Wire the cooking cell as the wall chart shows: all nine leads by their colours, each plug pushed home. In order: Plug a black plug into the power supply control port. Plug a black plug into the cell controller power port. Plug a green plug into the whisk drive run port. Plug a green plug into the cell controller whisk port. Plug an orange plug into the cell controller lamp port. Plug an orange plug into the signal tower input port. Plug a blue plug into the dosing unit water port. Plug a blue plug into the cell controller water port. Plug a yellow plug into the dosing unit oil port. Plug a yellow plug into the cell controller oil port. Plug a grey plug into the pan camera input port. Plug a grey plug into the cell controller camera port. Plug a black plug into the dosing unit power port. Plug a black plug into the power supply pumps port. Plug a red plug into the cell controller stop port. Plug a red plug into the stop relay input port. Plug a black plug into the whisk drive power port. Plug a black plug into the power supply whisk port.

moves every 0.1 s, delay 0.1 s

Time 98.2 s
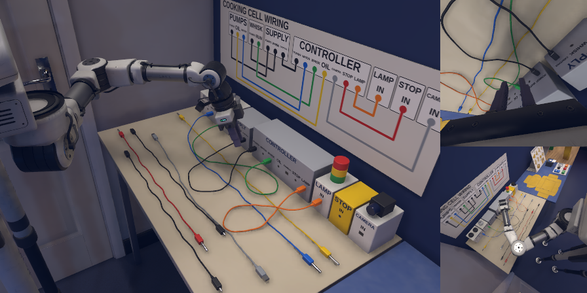C534 R516651479535593492524500597024e409604503

R522500446500515500500
R523500446500515500500e538500494
R523500446500515500500e541498491
R523500446500515500500e542500489
R523500445500516500500e544502486
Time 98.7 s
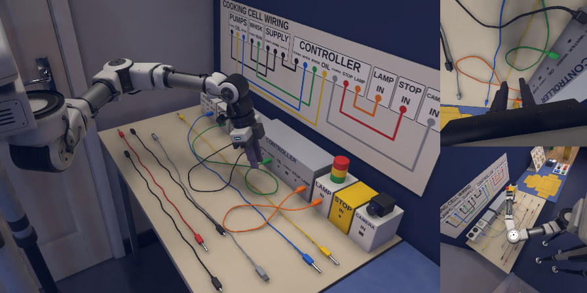C534 R528652451531594483549500587024e430604499

R523500446500516500500e544500483
R522500446500515500500e544500480
R522499446500515499500e542499478
R522500446499515499500e542501475
R522503447500515500500e543504471
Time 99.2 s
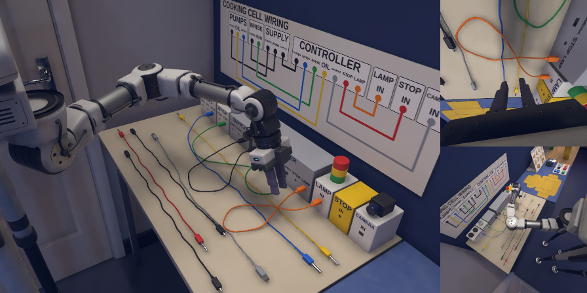C534 R540652422525593475571499570024e452604488

R522510448500516500500e541507469
R520517451500515500500e537511469
R516521460500513500500e528512474
R512520470500510499500e519512480
R508516482e512508487
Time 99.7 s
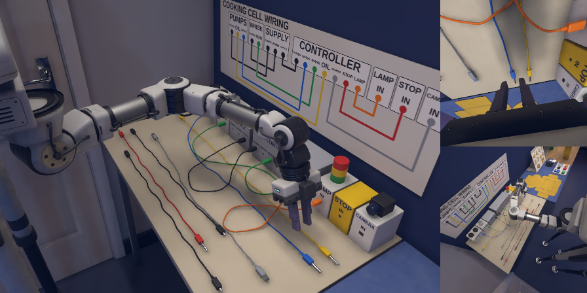C534 R549660399518594470586500550024e470609474

R505510490
R502505496500500500500
R501502498
R500500499
hold
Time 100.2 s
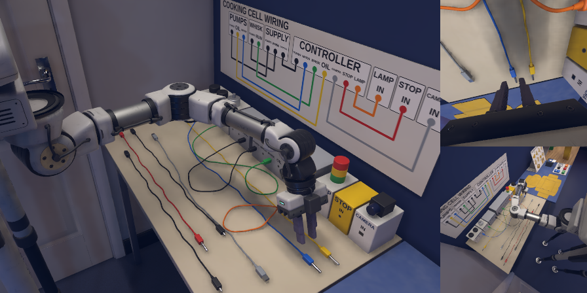C534 R551663396518594470587499549024e471610471

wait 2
R501508498500499500500
R502517496500497500500
R502524494500496500500
R503525494500496500500
R503522494e503509495
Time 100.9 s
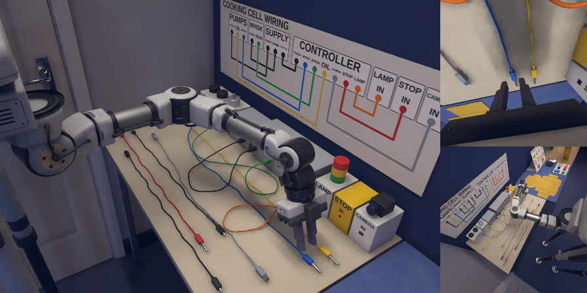C534 R551670395519594470585499553024e472614470

R503518495e503507495
R503512496e503504496
R502508497
R501504499
hold
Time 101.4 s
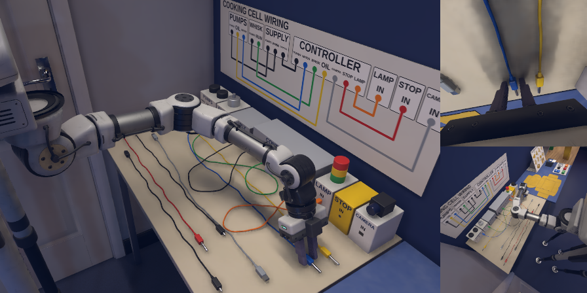C534 R553677392519594471584500554024e474617468

hold
R500500500500500500476
hold
hold
hold
hold
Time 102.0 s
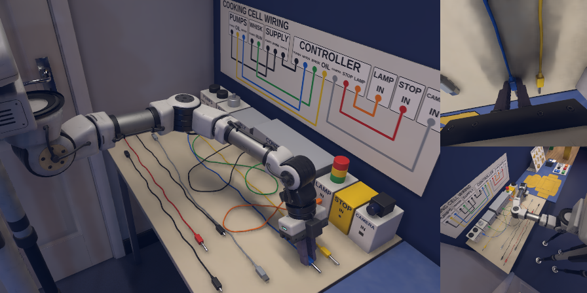C534 R553678392519594471584500554013e474617468

hold
R500498501
R498488504500498500500
R496477507500495500500
R493466513500489500500
R490462519500484500500e486475518
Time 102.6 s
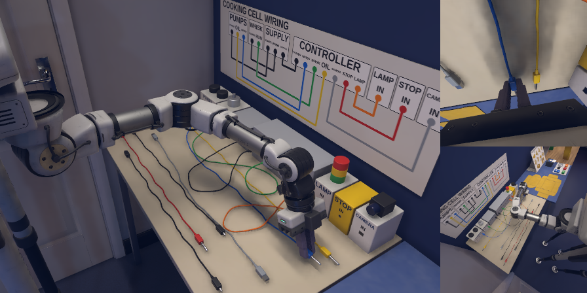C534 R551669395522594472580499560013e472613471

R486468529500481500500e480477523
R482477535500480500500e474483526
R480488540499480500500e468489529
R478496543500481501500e466493528
R478500544500481501500e465495526
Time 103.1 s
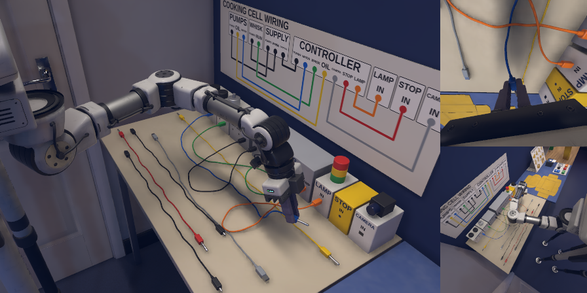C534 R542659414530593481554500584013e457604485

R478500543500480500500e467495522
R478501543500480500500e465494521
R478500543500480501500
R478501544500481501500
R478500544500481500500
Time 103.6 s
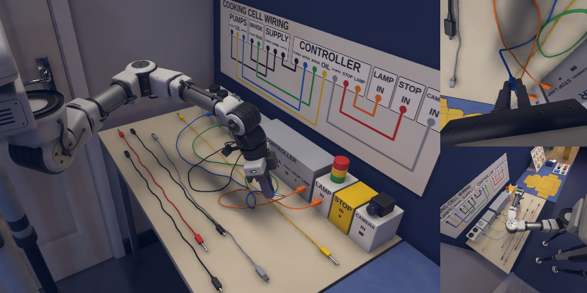C534 R530658436534594492521501598013e439602496

R477500543500480500500e465497513
R478500543500480501500e466493511
R478500543501480501500
R478501544501480500500
R481502544500481500500
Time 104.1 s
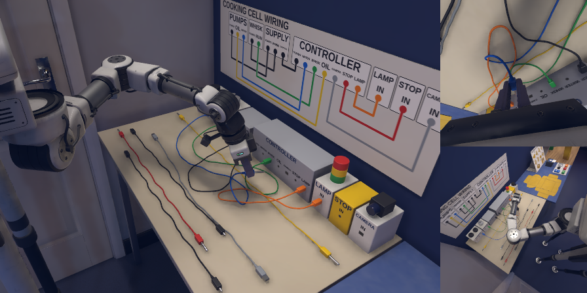C534 R519659459535594505485500599013e421601501

R486505545500481500500e475499504
R496510545500480500500e486499502
R505515544500480500500
R511516535500484500500
R512515526501488500500
